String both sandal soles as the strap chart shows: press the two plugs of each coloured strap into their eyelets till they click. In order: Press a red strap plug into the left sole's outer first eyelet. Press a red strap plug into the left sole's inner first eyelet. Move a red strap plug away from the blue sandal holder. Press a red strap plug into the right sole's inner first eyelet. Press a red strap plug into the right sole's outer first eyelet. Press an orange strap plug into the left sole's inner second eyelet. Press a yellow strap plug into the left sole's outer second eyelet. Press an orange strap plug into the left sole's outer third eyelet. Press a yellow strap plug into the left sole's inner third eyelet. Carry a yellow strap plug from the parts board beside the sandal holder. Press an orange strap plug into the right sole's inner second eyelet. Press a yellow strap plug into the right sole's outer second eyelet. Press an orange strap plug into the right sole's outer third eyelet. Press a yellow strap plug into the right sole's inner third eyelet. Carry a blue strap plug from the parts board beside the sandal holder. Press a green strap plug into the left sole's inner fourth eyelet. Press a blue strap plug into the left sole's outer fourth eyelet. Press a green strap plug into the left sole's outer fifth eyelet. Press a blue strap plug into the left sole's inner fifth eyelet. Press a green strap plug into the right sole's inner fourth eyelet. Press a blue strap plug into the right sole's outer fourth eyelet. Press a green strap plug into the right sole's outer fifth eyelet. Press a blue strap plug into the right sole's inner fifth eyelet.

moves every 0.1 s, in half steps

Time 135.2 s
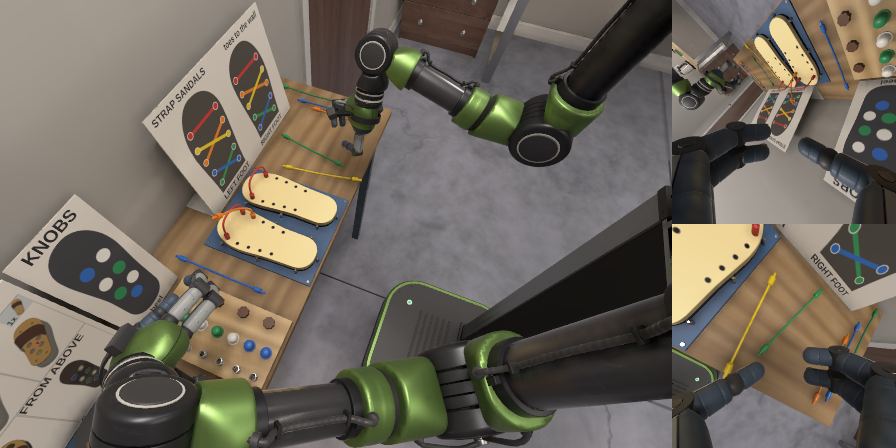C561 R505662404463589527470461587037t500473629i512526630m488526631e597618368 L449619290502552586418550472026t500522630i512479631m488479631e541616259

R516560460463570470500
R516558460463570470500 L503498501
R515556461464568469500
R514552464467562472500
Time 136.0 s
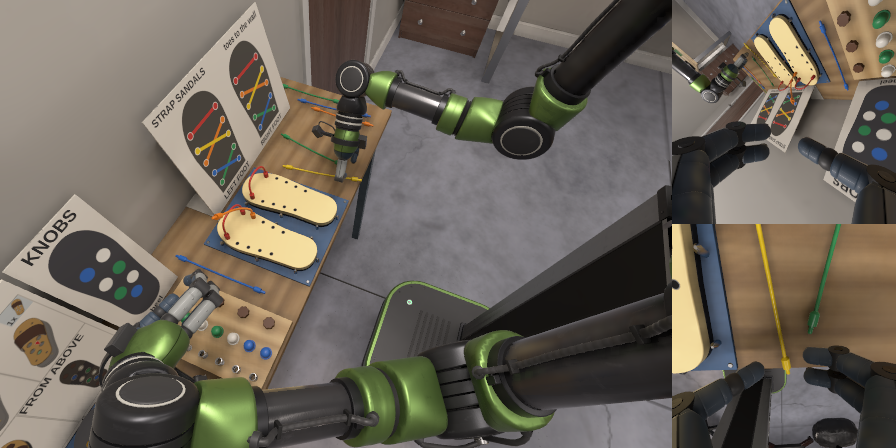C561 R510682392506600503529496596037t500473629i512526630m488526631e590617371 L449619290502552586418550472026t500522630i512479631m488479631e541616259

hold
hold
R502500499
hold
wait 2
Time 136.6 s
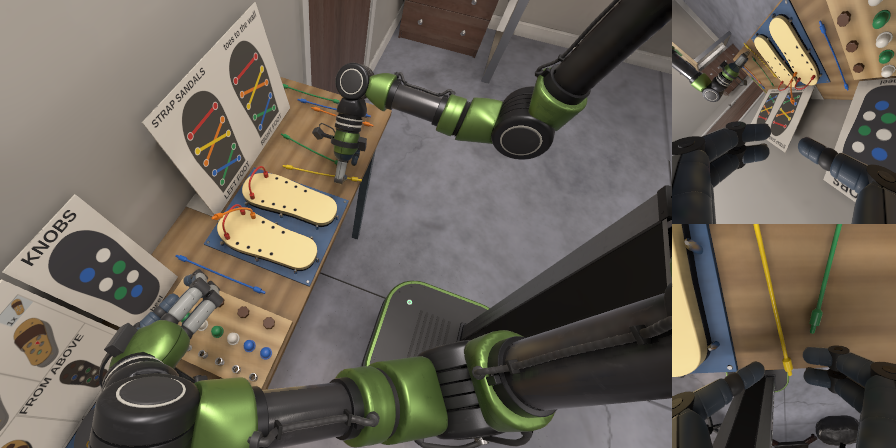C561 R510683392506600502530496595037t500473629i512526630m488526631e590617371 L449619290502552586418550472026t500522630i512479631m488479631e541616259

R501500502 L503498501
R502500503 L504498502
hold
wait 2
R503516501492504503500t500504500i500496500m500496500
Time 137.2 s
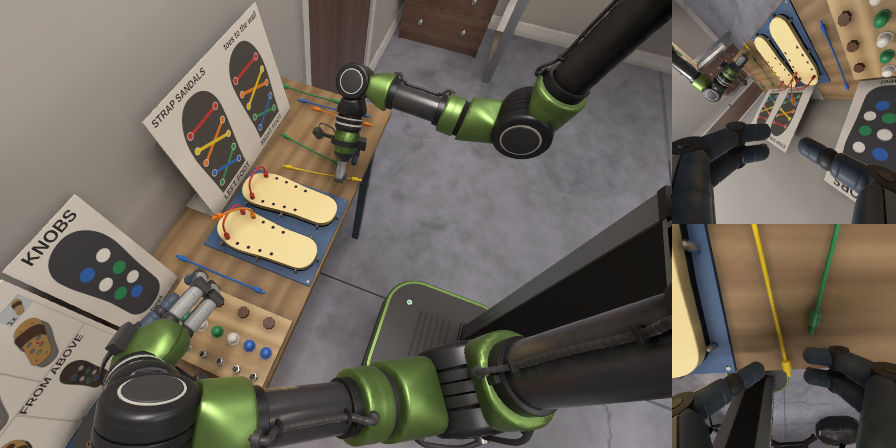C561 R510683392506600502530496595037t500473629i512526630m488526631e590617371 L449619290502552586418550472026t500522630i512479631m488479631e541616259

R503534501486506505500t500505500i500495500m500495500
R503546501486504505500t500505500m500495500
R503542501t500505500i500495500m500495500
R501532502t500505500i500495500m500495500
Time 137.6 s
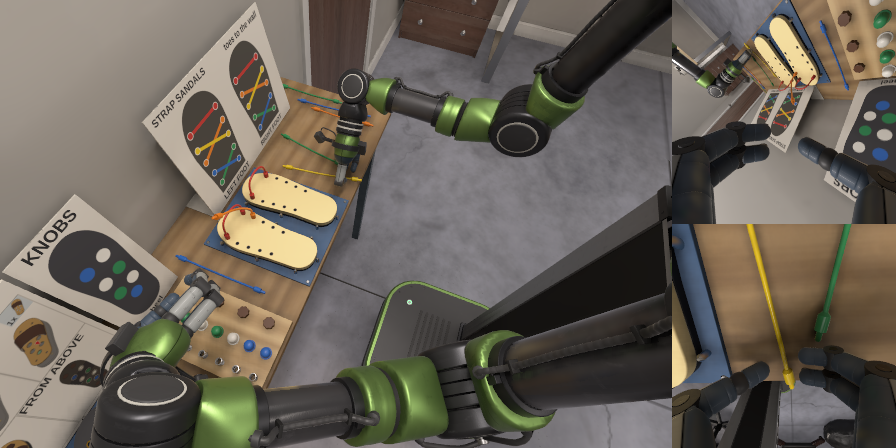C561 R510689392504600495532503595026t500478629i512521630m488521631e589617372 L449619290502552586418550472026t500522630i512479631m488479631e541616259

R503520501t500505500i500495500m500495500
R503510501t500505500i500495500m500495500
Rt500505500i500495500m500495500
Rt500504500i500495500m500495500
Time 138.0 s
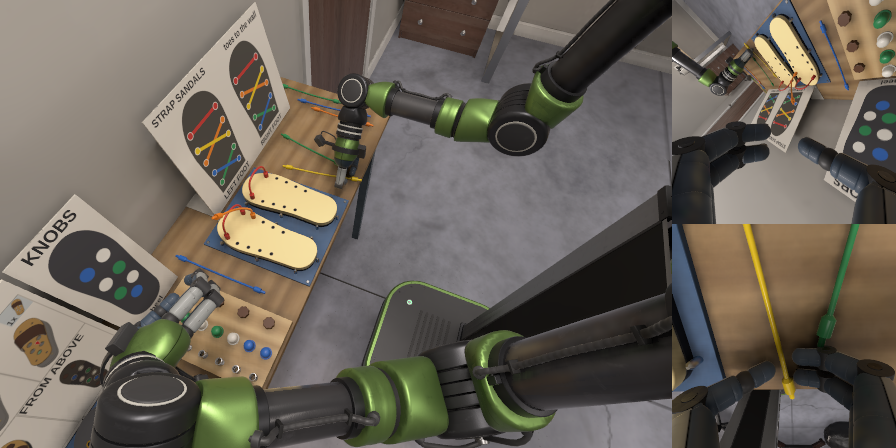C561 R510691392504600495532504595015t500484629i512515630m488515631e588617373 L449619290502552586418550472026t500522630i512479631m488479631e541616259

Rt500504501i500496501m500495500
Rt500504501i500496501m500495500
R503502501t500504501i500496501m500495500
R503498501t500505500i500495500m500495500
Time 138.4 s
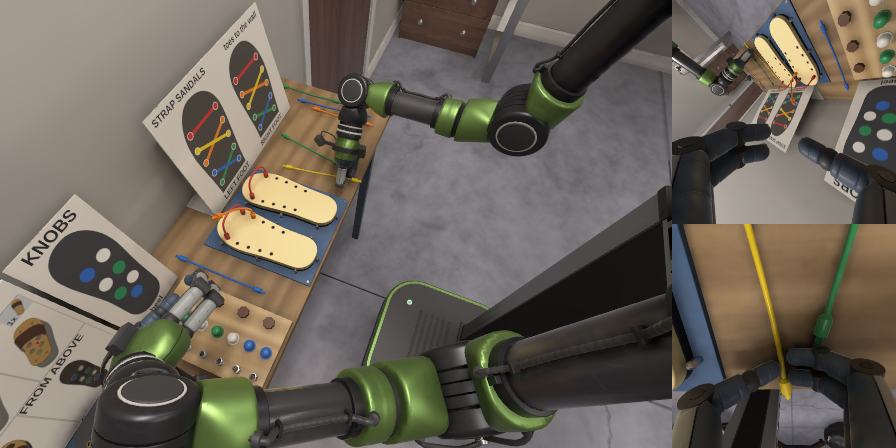C561 R510691392504600495532504595005t500489629i512511631m488510631e588617373 L449619290502552586418550472026t500522630i512479631m488479631e541616259

R503490501t500505500i500495500m500495500
R503476501t500505500i500495500m500495500
R503462501t500505499i500494499m500500499
R502448499t500500499i500494499
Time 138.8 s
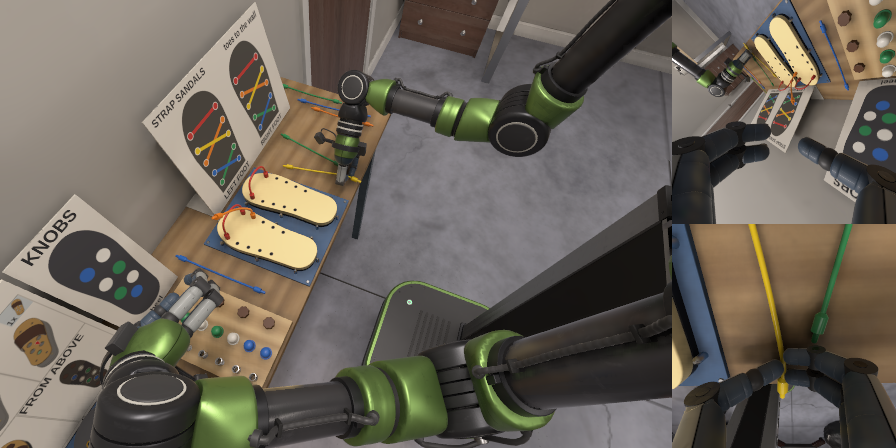C561 R510688393504600495532503595000t500491631i512508632m488507632e589617372 L449619290502552586418550472026t500522630i512479631m488479631e541616259

R503444498i500493499
R502458499t500504497i500497497m500496498
R503478501m500495498
hold
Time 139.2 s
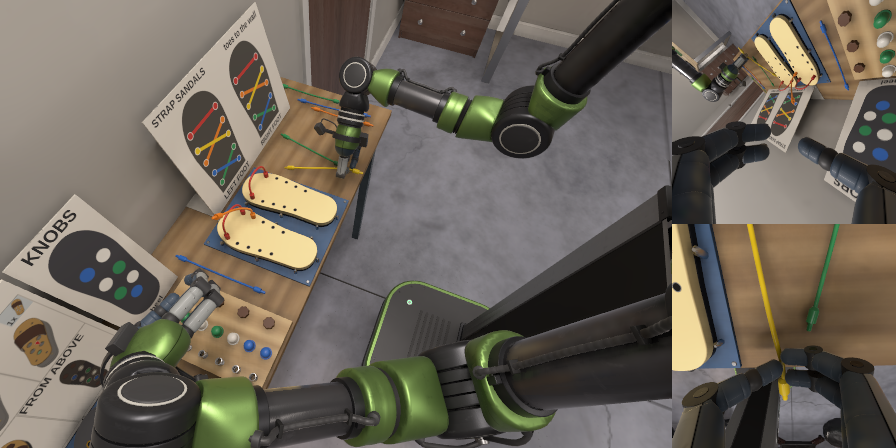C561 R510681392504600495532503595000t500490630i512506632m488507631e590617372 L449619290502552586418550472026t500522630i512479631m488479631e541616259

Rm500496499
hold
hold
hold
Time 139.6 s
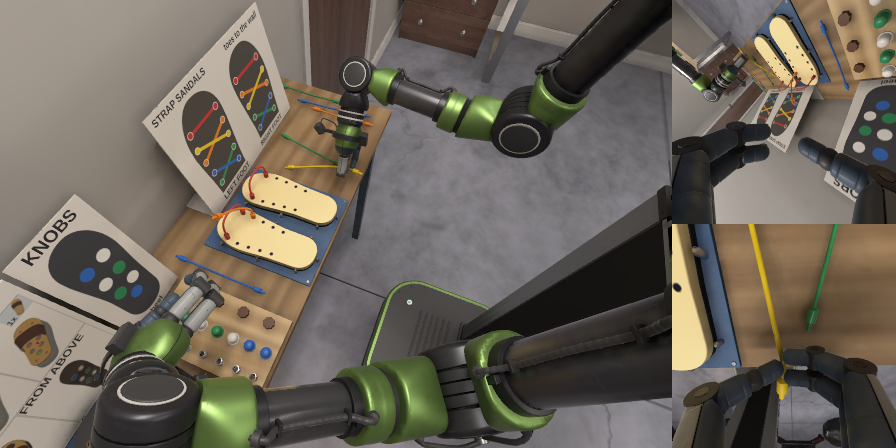C561 R510681393504600495532503595000t500491630i512507631m488507631e590617372 L449619290502552586418550472026t500522630i512479631m488479631e541616259

R491474494500500507500
R477450487498500516500
R452424472500498532500
R432412459499498544500
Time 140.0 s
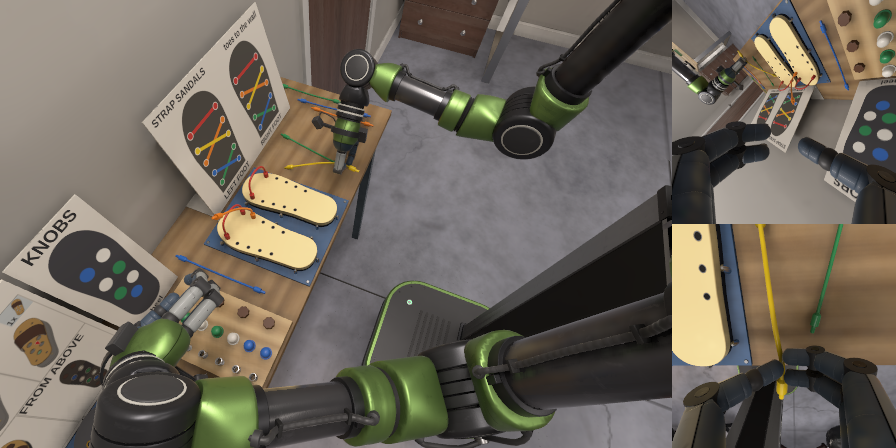C561 R506675391496600495532506595000t500491630i512507631m488507631e591618371 L449619290502552586418550472026t500522630i512479631m488479631e541616259

R418402447500496553500
R415400442499498559500t500505497i500496498
R418398439499498559500t500506497m500496498
R420396443497498560500i500495498
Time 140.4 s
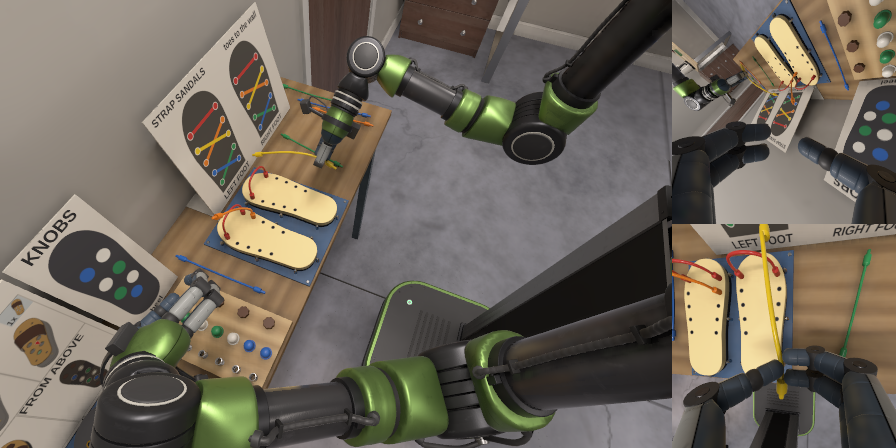C561 R491658381465594494526516595000t500491630i512507631m488507631e595618368 L449619290502552586418550472026t500522630i512479631m488479631e541616259

R420394445499498559500t500507496i500495497
R419394448499498556500i500494497m500495497
R414394452500498553500
R412398456499500552500
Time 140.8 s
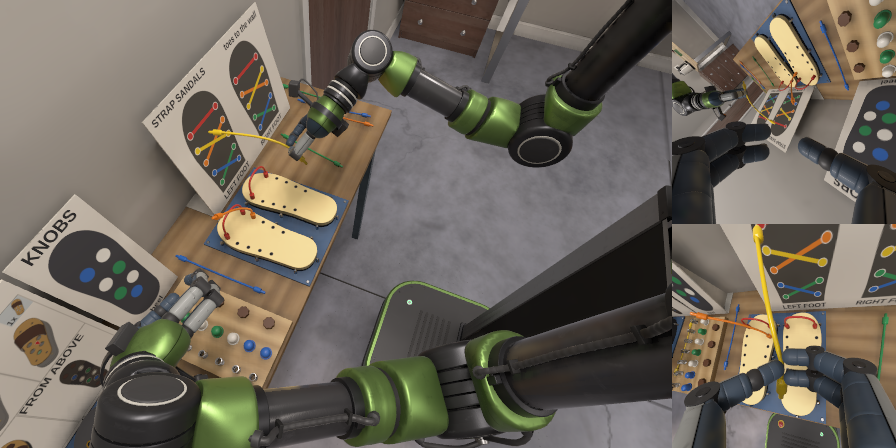C561 R478642373440580494520522595000t500492630i512507631m488506631e595618367 L449619290502552586418550472026t500522630i512479631m488479631e541616259

R404402458499500549500
R400406459499500544500
R394410461499500542500
R395414462497500538500
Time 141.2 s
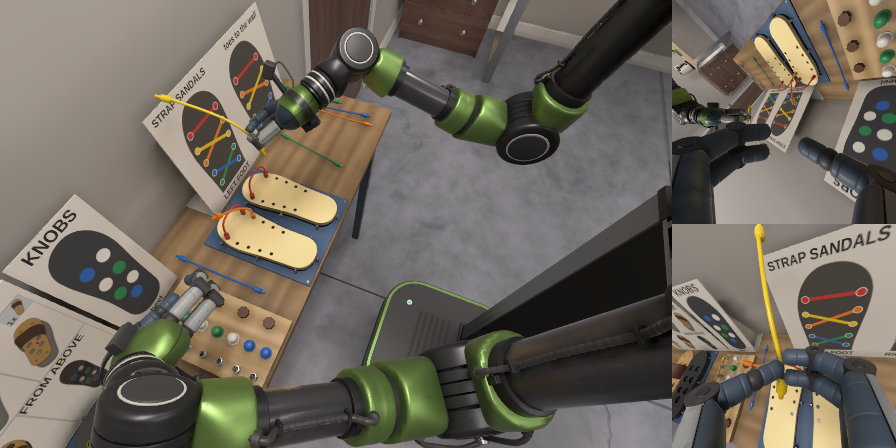C561 R458623365419558493512528595000t500492630i512507631m488506631e588617368 L449619290502552586418550472026t500522630i512479631m488479631e541616259

R404426468496500534500
R417436474496502527500
R439452481496502519500
R457464486497502514500i500495497
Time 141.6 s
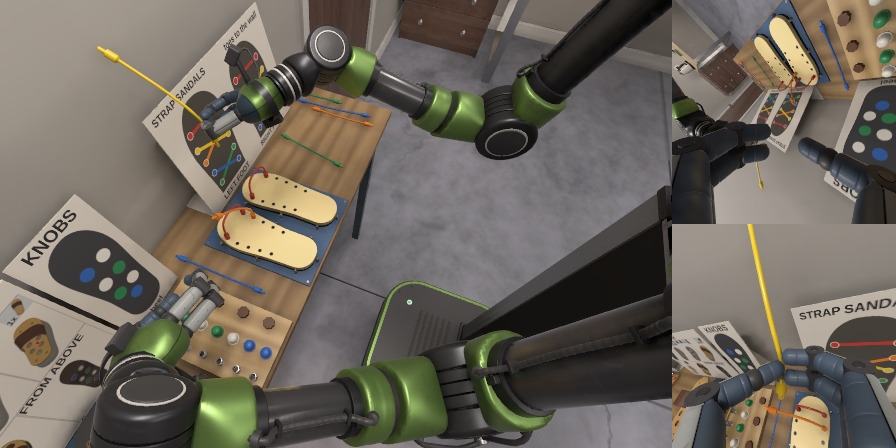C561 R443612360410544493508531595000t500492630i512507631m488506631e577615369 L449619290502552586418550472026t500522630i512479631m488479631e541616259

R476478492t500506497i500496498m500496498
Rt500504498i500497498m500497499
R500496500499500503500
hold
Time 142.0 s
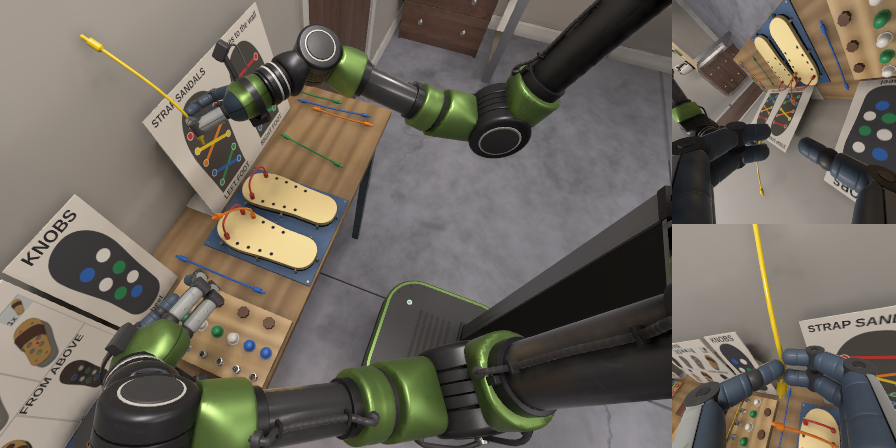C561 R439609359409541493507532594000t500491630i512507631m488507631e574614369 L449619290502552586418550472026t500522630i512479631m488479631e541616259

hold
R503498501
hold
R503500501 L501502502
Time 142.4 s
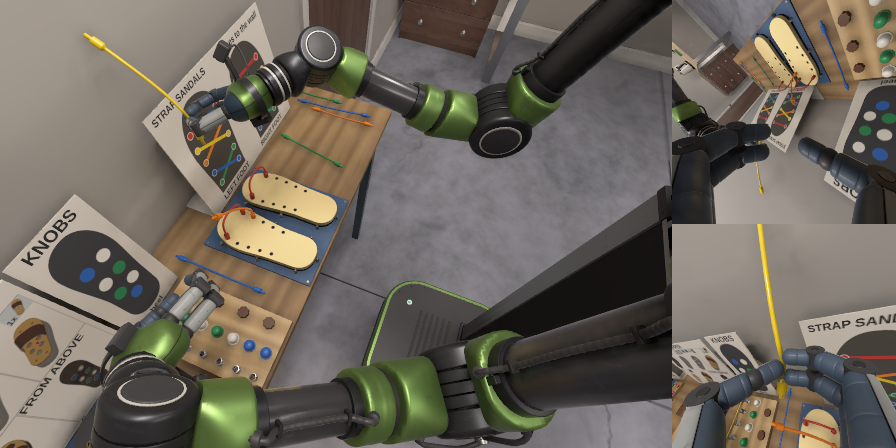C561 R439609359409540493507532594000t500491630i512507631m488507631e575614369 L449619290502552586418550472026t500522630i512479631m488479631e541616259

R503510501e497510499 L503510501e497510499
R503524501e498526501 L503524501e497526499
R503542501e497542499 L503540501e497542499
R503554501e498550501 L503554501e500550500
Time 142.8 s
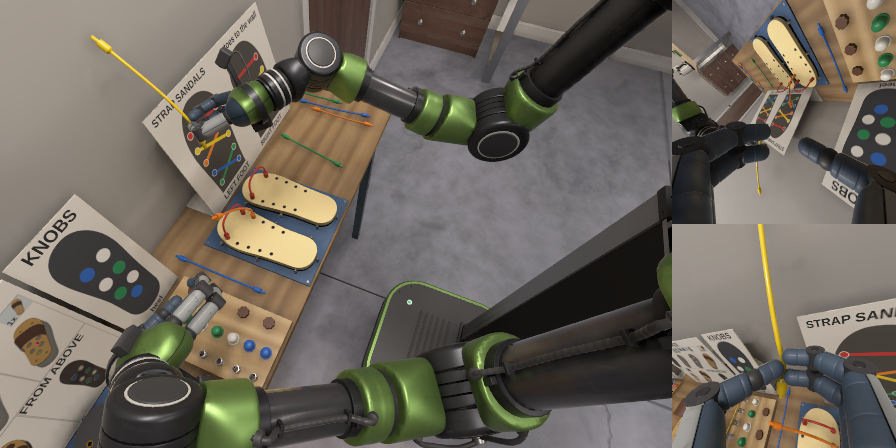C561 R439612359409540493507532594000t500491630i512507631m488507631e575617369 L449622290502552586418550472026t500522630i512479631m488479631e541619259

R503562501e500552500 L501564502e503554501
R503560501e500552500 L503562501e503554501
R503556501e498552501 L503556501e500552500
R503550501e498552501 L503550501e497552499
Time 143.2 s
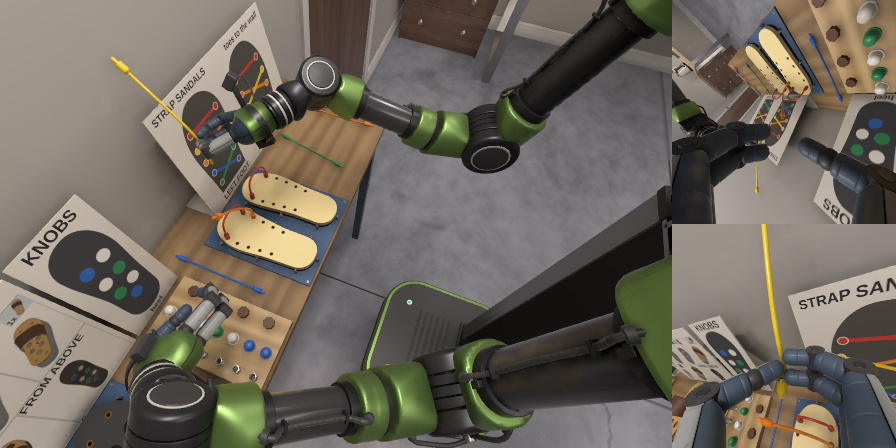C561 R439623359409540493507532594000t500491630i512507631m488507631e575626368 L449633290502552586418550472026t500522630i512479631m488479631e542629259

R503550501e497552499 L503548501e497552499
R503550501e497552499 L503550501e497552499
R503550501e497552499 L503548501e497552499
R503552501e498552501 L503552501e497552499
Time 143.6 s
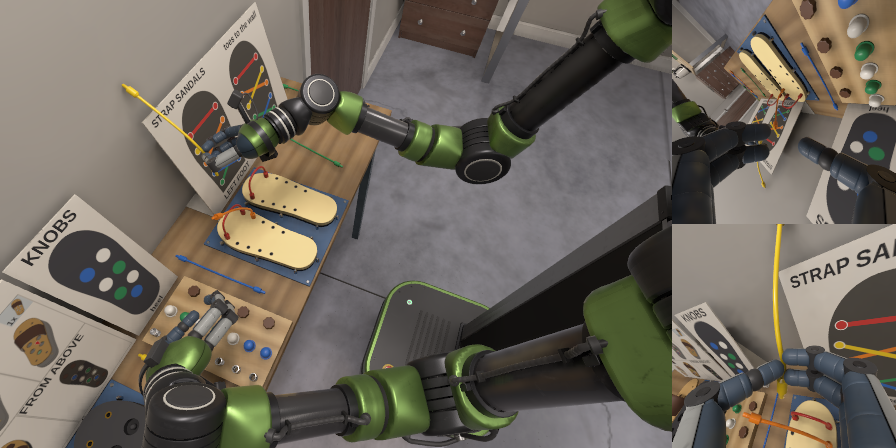C561 R439631359409540493507532594000t500491630i512507631m488507631e575635368 L449641290502552586418550472026t500522630i512479631m488479631e542637259

R503552501e498552501 L503552501e497552499
R503550501e496552501 L503550501e497552499
R503550501e496552501 L503550501e497552499
R503546501e496552501 L503546501e496552501
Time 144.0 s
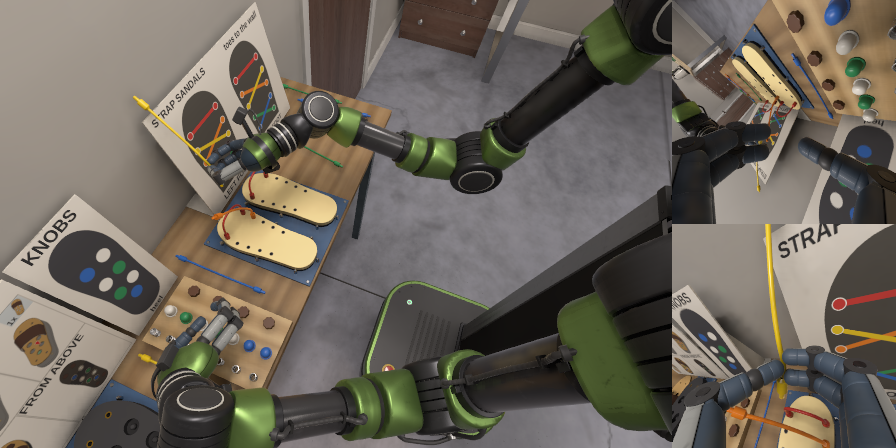C561 R439641359409540493507532594000t500491630i512507631m488507631e575644368 L449651290502552586418550472026t500522630i512479631m488479631e542646259

R503538501e494552502 L503538501e492552498
R503522501 L503522501
hold
hold
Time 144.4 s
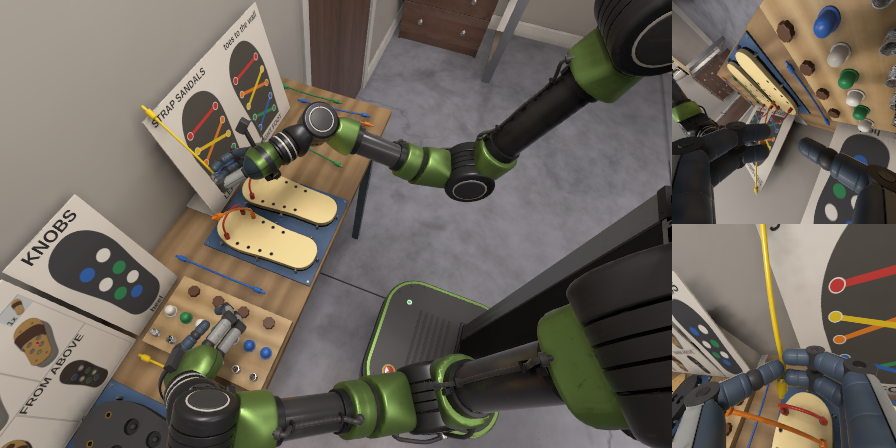C561 R439646359409540493507532594000t500491630i512507631m488507631e575651369 L449656290502552586418550472026t500522630i512479631m488479631e541653259

L503500501
hold
hold
R506500501 L502496499
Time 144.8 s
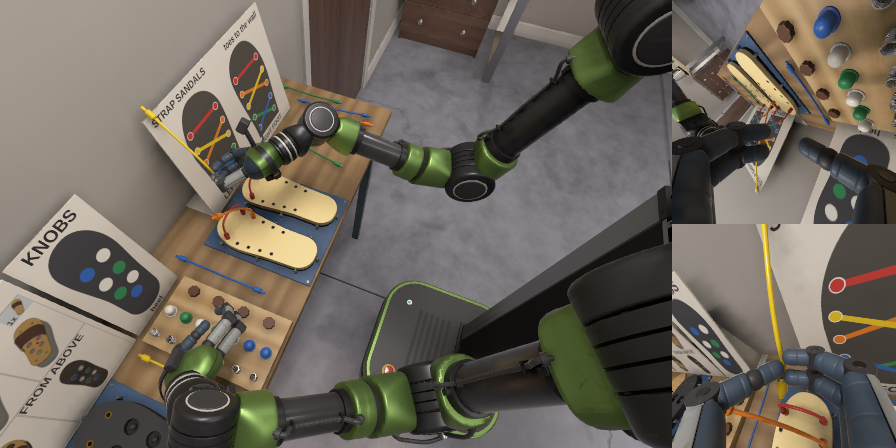C561 R439646359409540493507532594000t500491630i512507631m488507631e575651369 L449656290502552586418550472026t500522630i512479631m488479631e541653259

R519500497500504507500 L499474496499498503500
R539506490500510514500 L501446490500496507500
R562524485503522527500 L499408484499492513500
R576540480509534535500 L500384478500490517500
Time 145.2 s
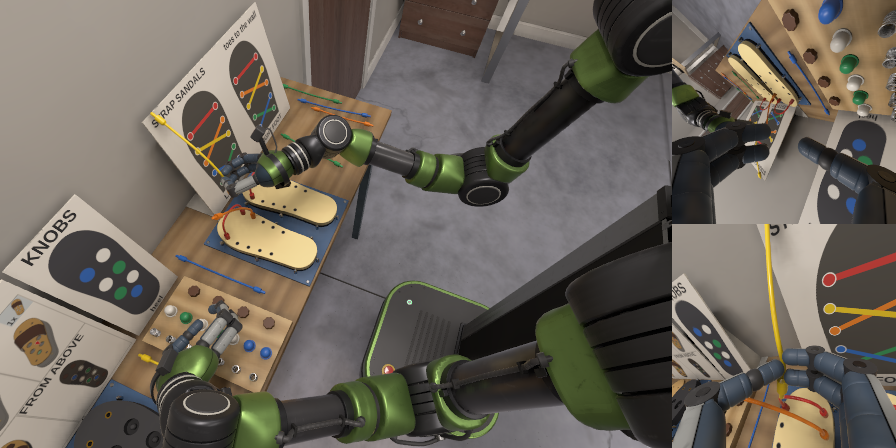C561 R444647358406534498510533594000t500491630i512507631m488507631e582653367 L449649289499552585417547470026t500522630i512479631m488479631e540653258

R572546478515542536500 L499380477500490517500
R558542471518546531500t500505497i500496498m500496498 L501396480501492516500
R537540458521546524500m500497498 L502420484501494512500
R521540445521546517500 L502442489501496509500
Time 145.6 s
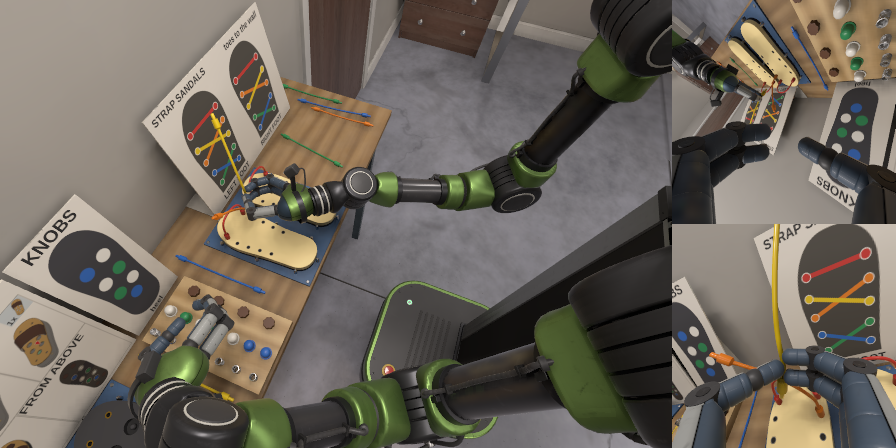C561 R454655352405513528530526592000t500491630i512507631m488507631e598655364 L448630285488551585414538465026t500522630i512479631m488479631e534651256

R510546436522546512500t500504497 L501466494
R503548433522546507500 L501484497499498503500
R498552436524550500500 L503494501
R489552447524556493500t500505497m500496498
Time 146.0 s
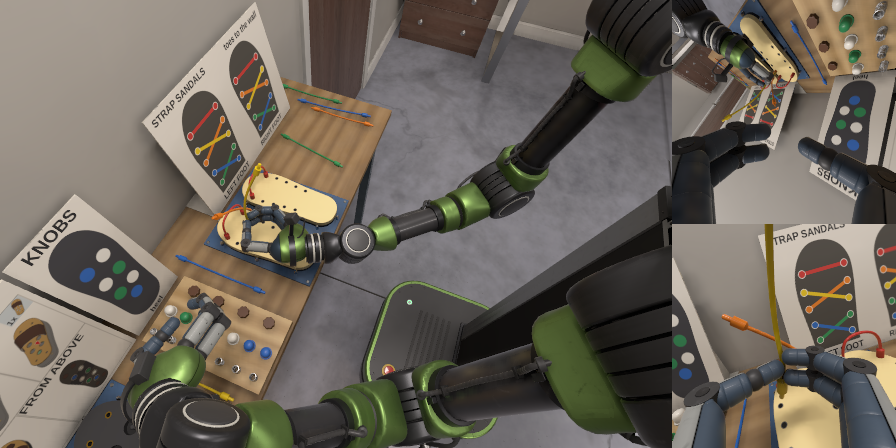C561 R455663342416504554554516583000t500491630i512507631m488507631e592655361 L448627284486551585414537464026t500522630i512479631m488479631e532650256

R475544464527564482500i500496498
R466532482525568473500t500506497i500495498
R458516499520562469500t500507496i500495497m500495497
R459510511513552469500
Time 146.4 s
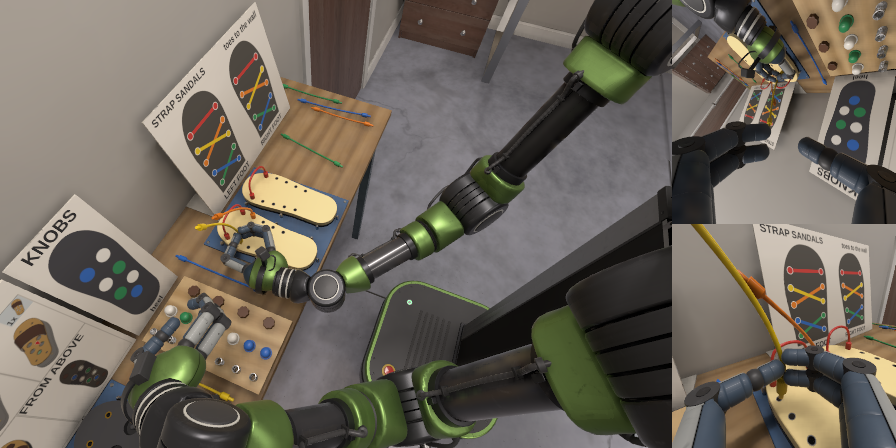C561 R449669339442503581581495558000t500492630i512507631m488506631e572648347 L448627284486551585414537464026t500522630i512479631m488479631e532650256

R470510516506534477500i500495497
R481516515502520484500 L504498502
R492514510
Rt500505497i500496498m500496498
